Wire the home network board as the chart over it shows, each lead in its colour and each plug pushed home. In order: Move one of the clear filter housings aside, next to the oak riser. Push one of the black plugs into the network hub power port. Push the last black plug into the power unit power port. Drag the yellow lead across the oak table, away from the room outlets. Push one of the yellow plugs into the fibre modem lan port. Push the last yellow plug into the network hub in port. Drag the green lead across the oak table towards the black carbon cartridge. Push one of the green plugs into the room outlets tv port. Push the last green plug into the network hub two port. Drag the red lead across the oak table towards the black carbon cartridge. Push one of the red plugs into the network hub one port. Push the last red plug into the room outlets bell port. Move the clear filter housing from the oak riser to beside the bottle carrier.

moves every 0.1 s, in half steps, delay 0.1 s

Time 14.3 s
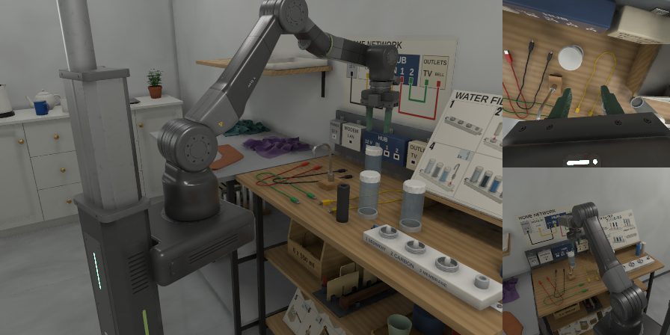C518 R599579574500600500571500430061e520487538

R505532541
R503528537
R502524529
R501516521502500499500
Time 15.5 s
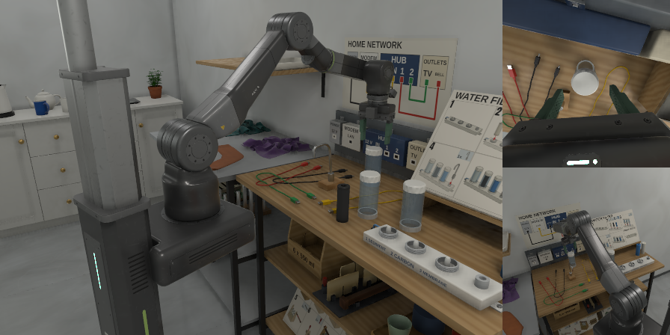C518 R601591587500600500571500430080e525498547

R498546501
R497542499
R497532499
R497520499
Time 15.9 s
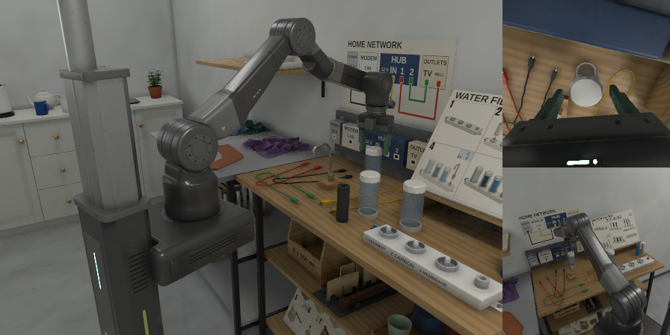C518 R601601587500600500571500430080e527502549

hold
hold
R499498498500500500493
hold
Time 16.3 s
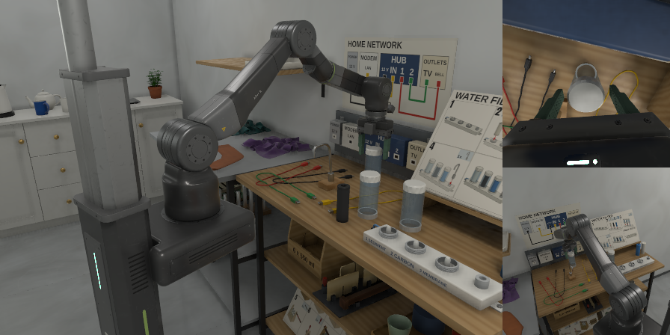C518 R601604587500600500571500430080e527503549

hold
hold
R498498501500500500493
hold
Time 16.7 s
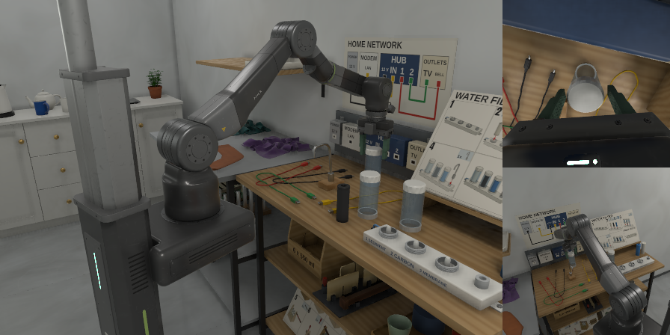C518 R601604587500600500571500430066e528503549

R497498499500500500493
hold
R497498499500500500493
hold
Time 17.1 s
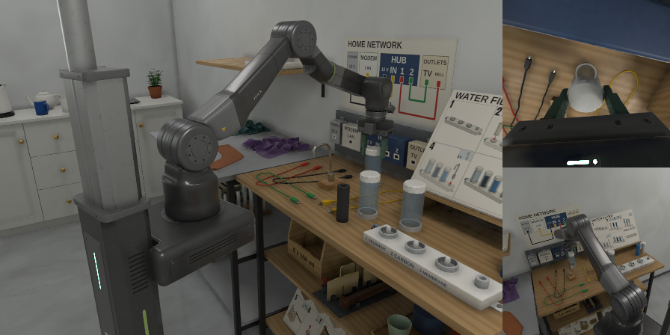C518 R601604587500600500571500430056e528503549

R497498499500500500493
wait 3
R497492499
R497482497
R497466493
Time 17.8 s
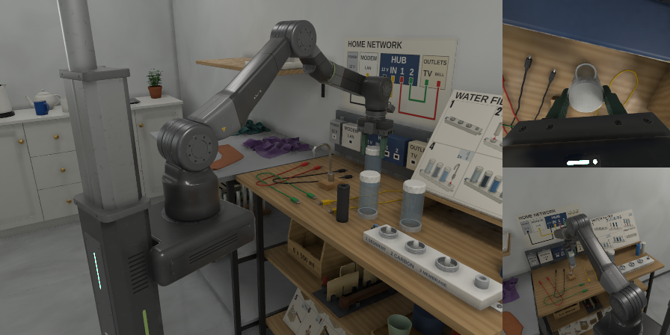C518 R601603587500600500571500430056e527503549

R496452484
R494436472
R493428458
R495422440
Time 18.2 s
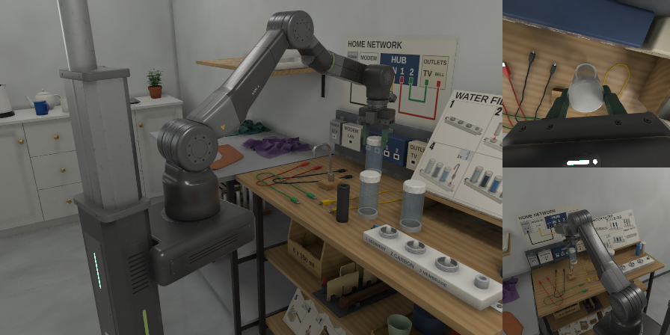C518 R600592582500600500571500430056e525497545

R496420427
R497420422
R496422420
R497432418
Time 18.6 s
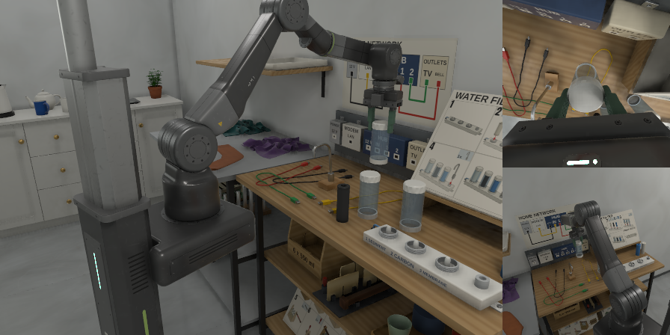C518 R600575566500600500571500430056e520485535

R499444413
R505460404
R506474397
R509486392
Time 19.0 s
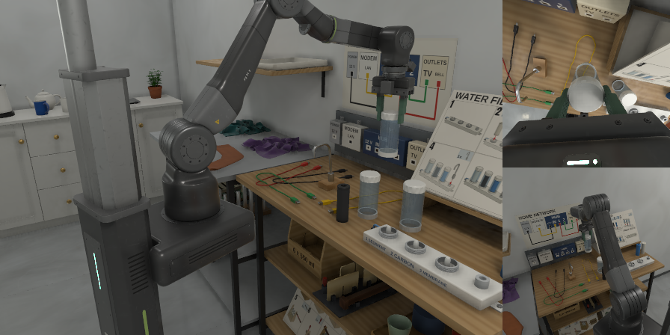C518 R601564546500600500571500430056e516477523

R510490390
R511492391
R511492391
R514496390
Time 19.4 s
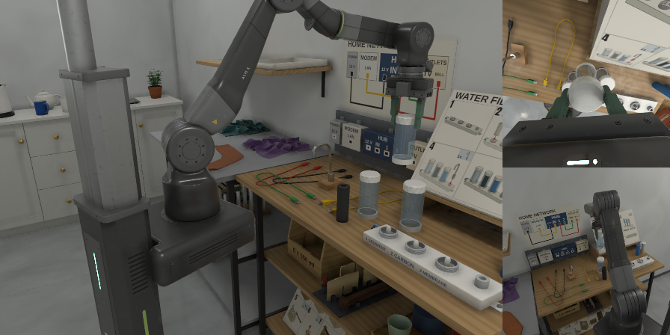C518 R604562522500600500571500430056e516474513

R519500392
R525504397
R530510399
R535516406
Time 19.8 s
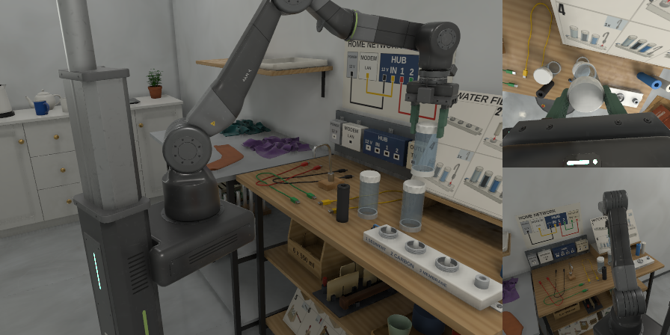C518 R609563498499600500571501430056e520475503

R534526415
R528540432
R520552452
R511566472
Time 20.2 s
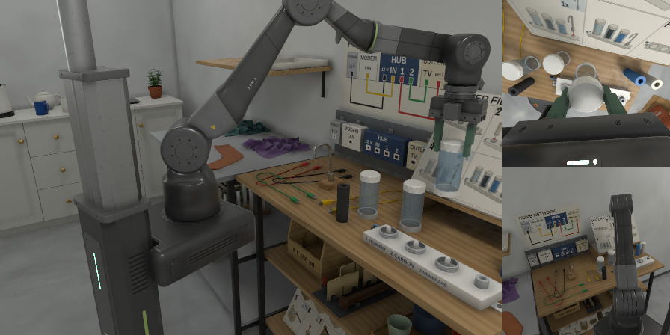C518 R617571481499600500571501430056e529482495

R502580489
R499584496
R497582497
R497574497
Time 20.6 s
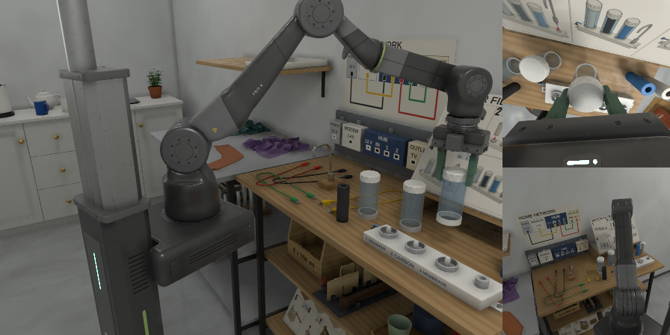C518 R618589478499600500571500430056e536488494

R497564499
R500546500
R498532501
R496516500
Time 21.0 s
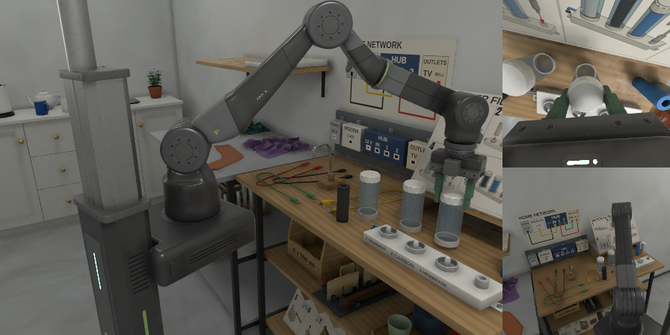C518 R619602478500600500571500430056e541494493

R496508500500500500524
hold
hold
hold
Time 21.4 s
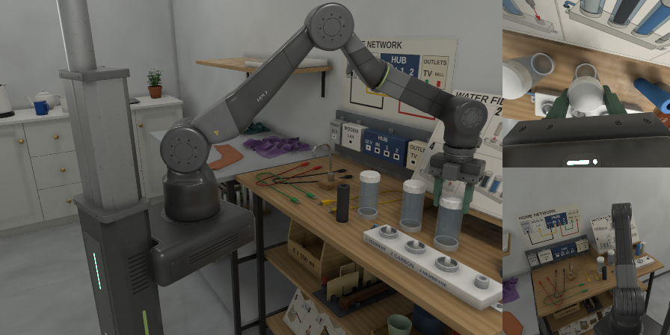C518 R618604478500600500571500430066e542495493

R498498501
hold
R498496501
R497486499
R497470499
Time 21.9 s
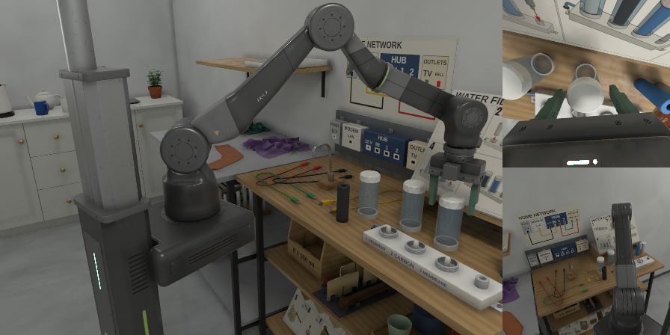C518 R618604478499600500571500430080e542495493

R497452499
R496440501
R498448501
R498464501
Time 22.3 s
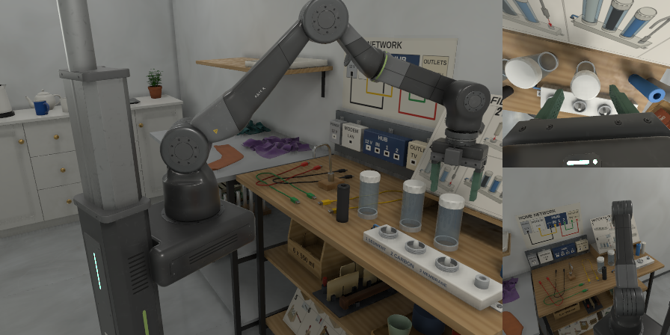C518 R618593478500600500571500430080e539491493

R498482501
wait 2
R497498499
hold
R495498504
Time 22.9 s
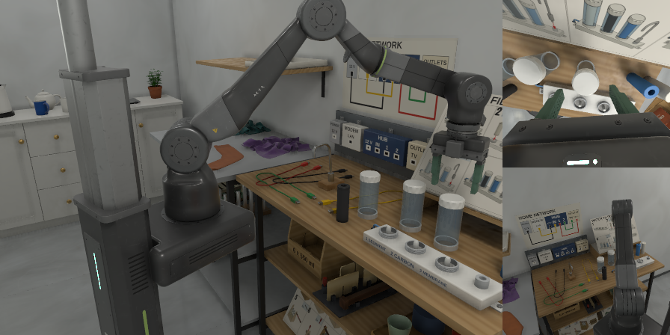C518 R619590478499600500571500430080e537490493

R493498515501502497500
R489498532501504497497
R484500549501506497500
R479500570503508497500
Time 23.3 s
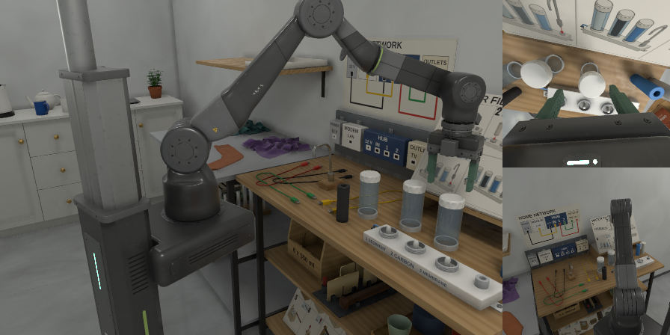C518 R617590483501600500570500428080e536488495

R475500586504512494500
R472500596504512494492
R471500599506512493500
R471502600506512493496
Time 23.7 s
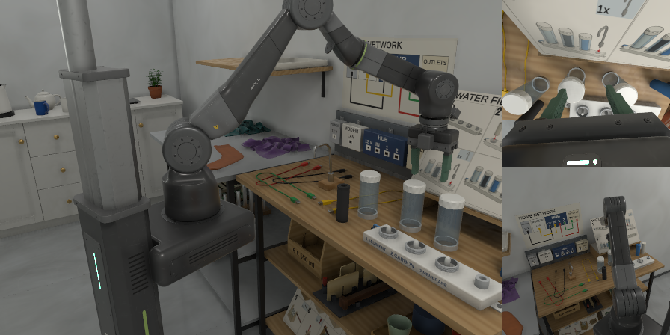C518 R612591502505600503563499423069e531484503

R471502600504512494500
R471502600504512494495
R471500600504512494500
R471500599504514494496
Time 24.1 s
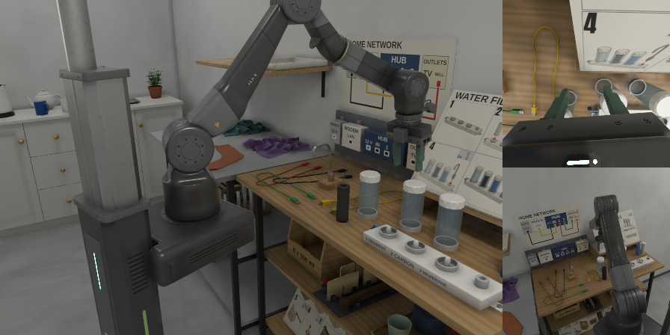C518 R606592524510599506556499417060e525481513

R471502599504514494500
R471502599504512494496
R473500600504512494500
R471500600504512494496
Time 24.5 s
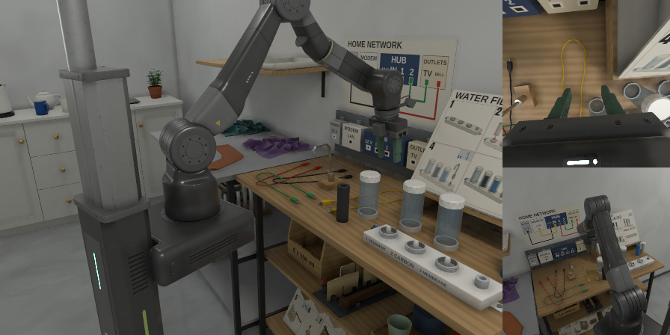C518 R600593546515599507547499412052e520479523

R471502599504512492500
R471502599504512492496
R473500598504512494500
R473500600504512494496
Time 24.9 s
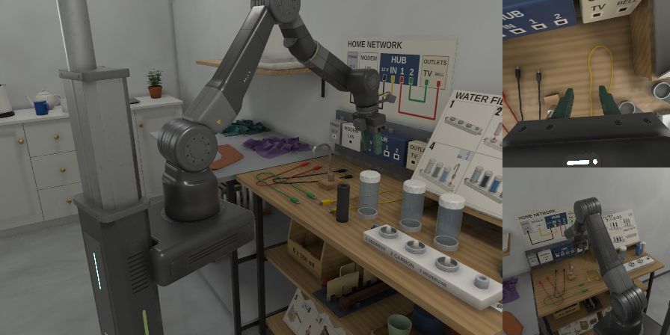C518 R594593569521598507538499407044e514480533

R473502598504512492500
R474506595504512492496
R475514588502512493500
R477528575502508495500
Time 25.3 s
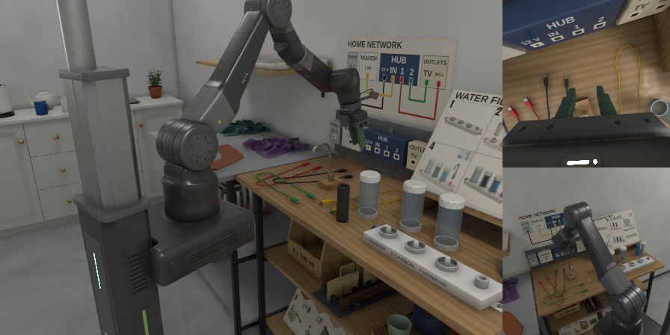C518 R588595590526596507529499404036e510483544

R482542560503506497500
R488552543501504497500
R493558526
R494550513502500499500
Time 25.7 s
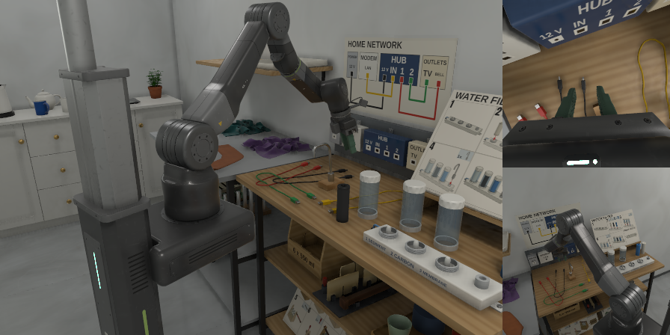C518 R585605603529596506525499403036e510490554

R497534503
R498516501
R497506499
hold
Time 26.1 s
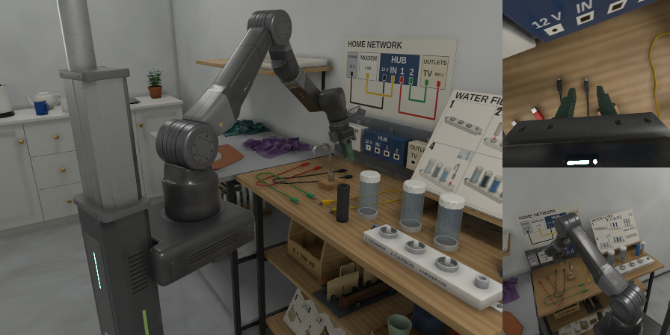C518 R584611604529595507525500403036e511495558

hold
R500498500
R500504500
R499518498
R499536498500502500500
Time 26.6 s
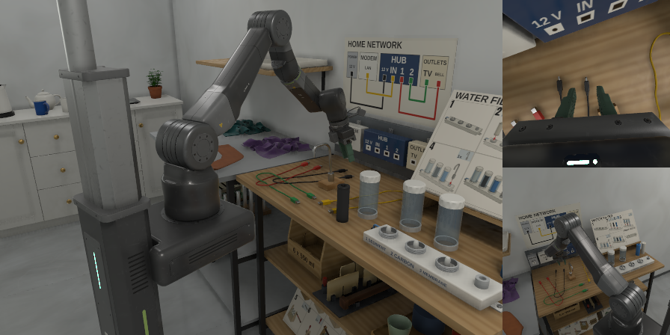C518 R584612604529595507525500403036e512496558

R502554499
R502560499
R499554498
R499538498
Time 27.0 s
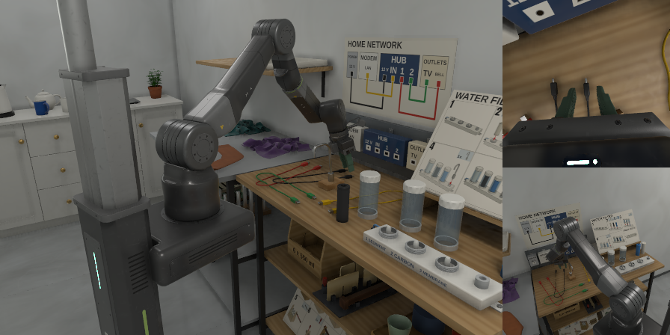C518 R585623604529596507524500403036e515502562

R497522499500502500500
R499508498
hold
hold
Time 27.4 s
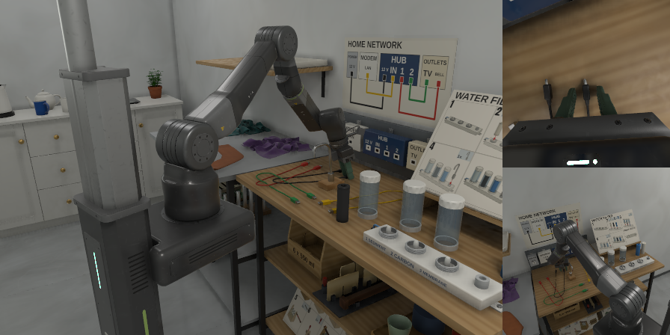C518 R585629604529595506523500403036e516506563

R497498499500500500464
hold
hold
hold
hold
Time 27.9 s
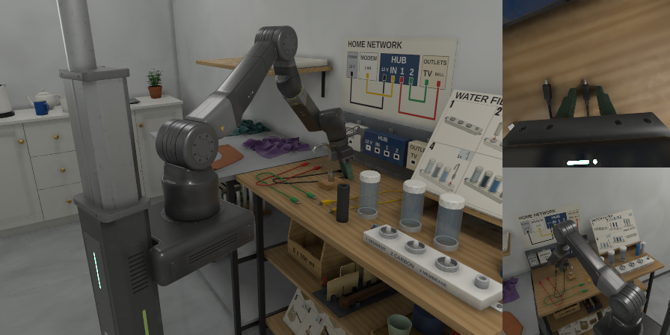C518 R585629604529596506523499403023e516506563

hold
hold
R500490500
R500480500
R499462498
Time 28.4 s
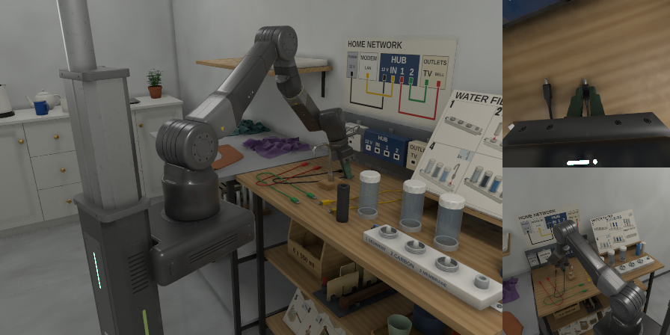C518 R585628604529596506523499403011e516506563

R499450496
R499454498
R500470500
R498484501
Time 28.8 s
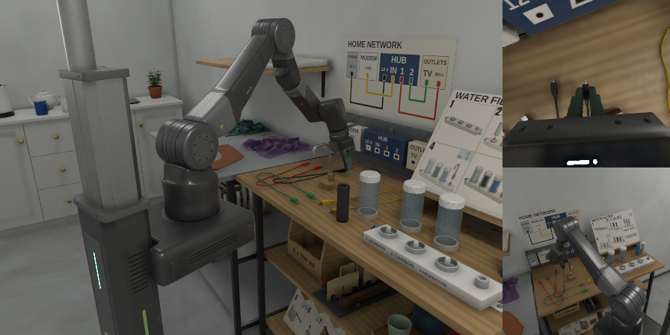C518 R585620604529595506523500403011e514500561

R497494499
hold
hold
hold
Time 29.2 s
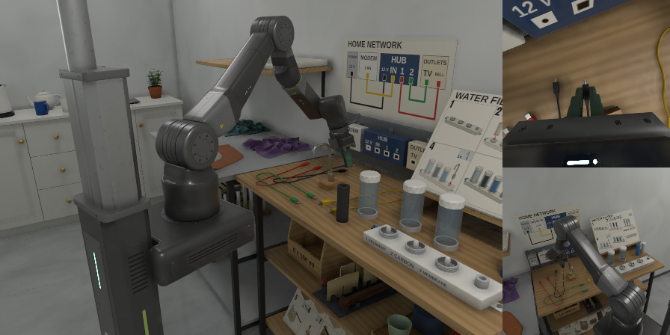C518 R585618604529596506523499403011e513499560

hold
R500488500502496499500
R503474501502490499500
R509458507502484499500
R516450513501480497500
R523452521501478497500
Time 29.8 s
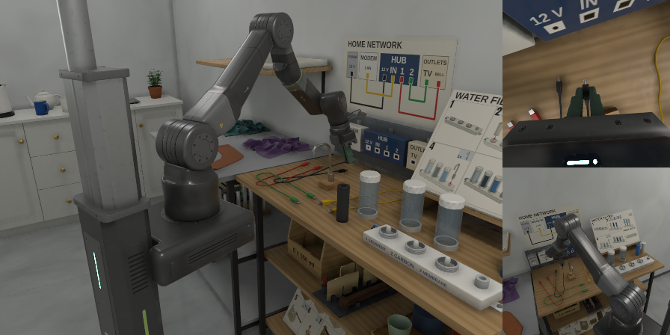C518 R586613605529595509530500405011e513496558

R531460527501478497500
R534478528501482497500
R531494525501488497500
R523502517502492499500
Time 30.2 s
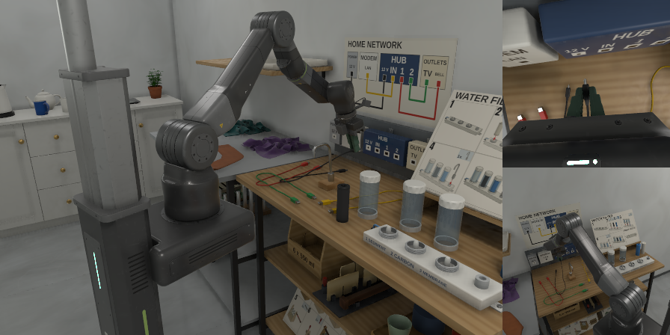C518 R592605611529595515544500410011e514497557

R514504508
R505500502
R500498500499500498500
R499498498
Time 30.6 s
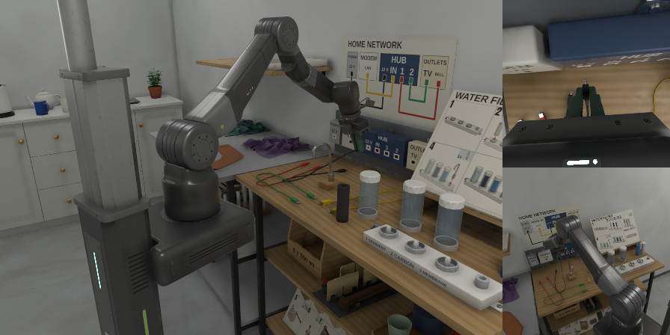C518 R596606613528595516548501412011e516500558

hold
hold
hold
R503498501
R508498505499500503500
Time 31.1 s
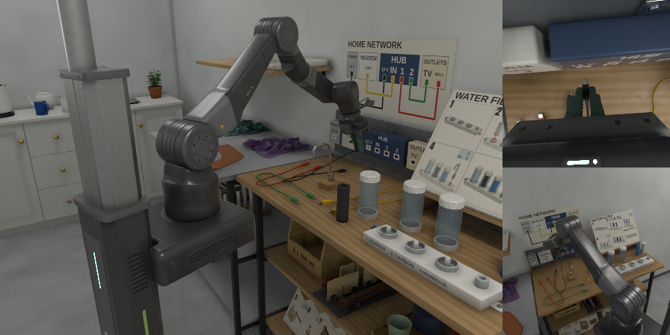C518 R596606613529594516548500412011e516500558

R514500508
R518500508499500503500
R518496508
R518498508
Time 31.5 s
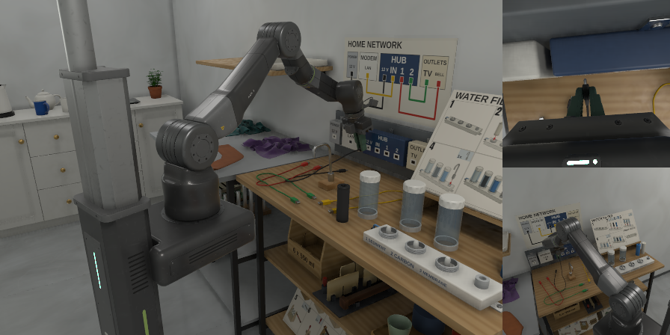C518 R600606615527595515548500412011e518503560

R519498510
R521498511501500497500
R519500510
R514500508502500495500
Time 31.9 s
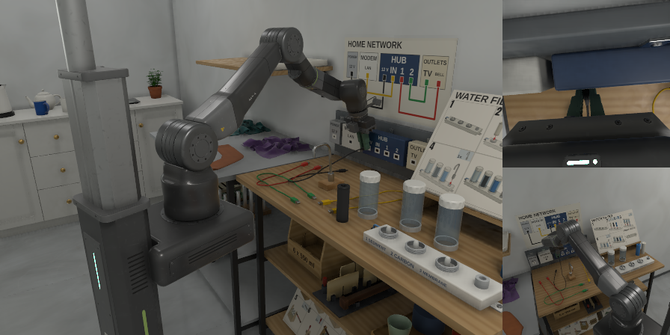C518 R603606617526595514547500412011e520507561

hold
hold
R505500502
R497500497
R495500498
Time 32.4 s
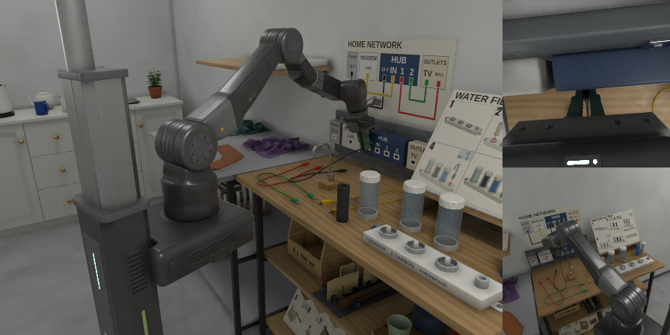C518 R603606617527595514547500412011e520507561

hold
hold
R497498497500500500517
hold
hold
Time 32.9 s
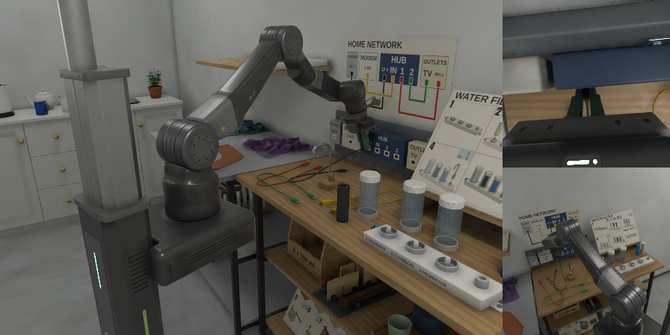C518 R603606617529595515547500412011e520506560

hold
hold
hold
R497496499
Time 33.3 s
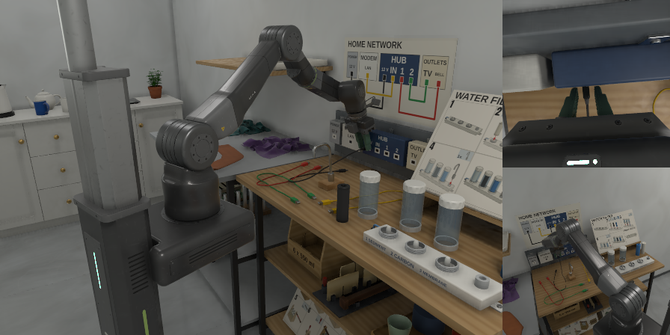C518 R602606617528595515547500412028e519506560

R497488497
R493478498501504497503
R485470499504510494500
R474468503507516489505
